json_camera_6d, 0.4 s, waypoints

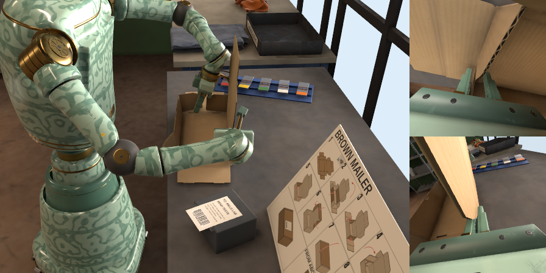R 83 -15 1323, 2 -20 98, 100 4 -1, 3. L -28 -108 1554, -34 79 51, 0 54 -84, 29. Base. Camera 794, 0 -83 -55
{"right": {"position": [0.083, -0.015, 1.323], "rotation": [0.033, -0.979, -0.201, 0.999, 0.035, -0.011], "gripper": 0.003}, "left": {"position": [-0.028, -0.108, 1.554], "rotation": [0.942, 0.282, 0.182, 0.000, 0.543, -0.840], "gripper": 0.029}, "base": [0.000, 0.000, 0.000]}

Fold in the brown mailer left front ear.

{"right": {"position": [0.084, -0.014, 1.323], "rotation": [0.026, -0.982, -0.185, 0.999, 0.029, -0.015], "gripper": 0.000}, "left": {"position": [-0.030, -0.126, 1.542], "rotation": [0.964, 0.224, 0.143, -0.002, 0.542, -0.841], "gripper": 0.028}, "base": [0.000, 0.000, 0.000]}
